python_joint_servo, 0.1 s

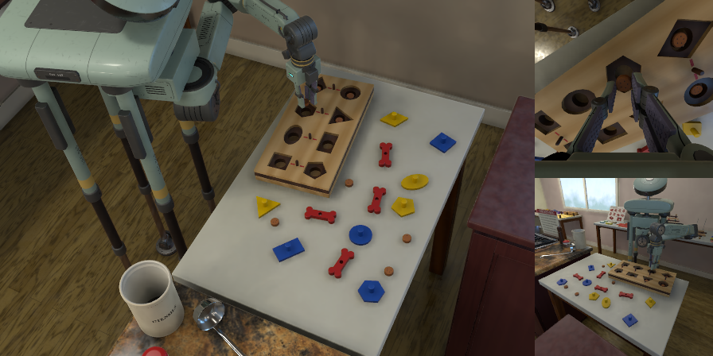R joints -95 104 65 134 -117 -98 -2, 506 124 94, 0 0 -100, 67 75 0, 21. Torso joints 617. Base. Camera 850 -1255 1501, -22 59 -78, 97 22 -10
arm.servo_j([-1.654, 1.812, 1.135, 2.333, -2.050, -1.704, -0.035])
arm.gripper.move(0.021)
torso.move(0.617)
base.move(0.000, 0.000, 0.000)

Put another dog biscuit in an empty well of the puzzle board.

arm.servo_j([-1.654, 1.805, 1.146, 2.340, -2.038, -1.698, -0.038])
arm.gripper.move(0.016)
